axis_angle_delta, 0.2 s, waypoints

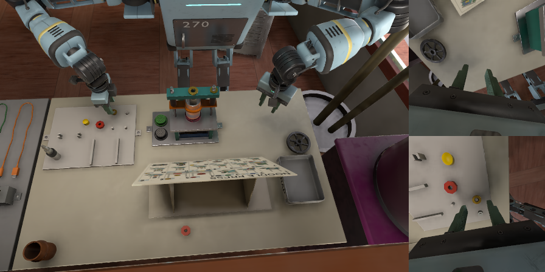R 315 -387 59, 0 0 -100, -100 0 0, 45. L 400 184 143, 0 0 -100, -64 -77 0, 39. Base. Camera 856 -102 866, -44 7 -90, 8 100 4

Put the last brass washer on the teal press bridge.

right position: 0.1 0.0 -0.3; rotation: -0.25 -0.83 -0.49 0.1
left position: 0.0 0.0 0.0
base: 0.0 0.0 0.0
